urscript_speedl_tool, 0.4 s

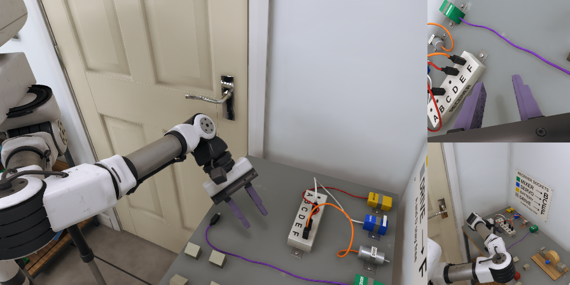R 55 541 465, 51 74 -43, -84 34 -41, 36. Base. Camera 608, -4 59 81, 100 6 0

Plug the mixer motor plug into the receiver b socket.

speedl(in_tool([-0.020, 0.043, -0.030, -0.24, -0.40, 0.53]), a=5)
rq_move(165)
set_base([0.000, 0.000, 0.000])
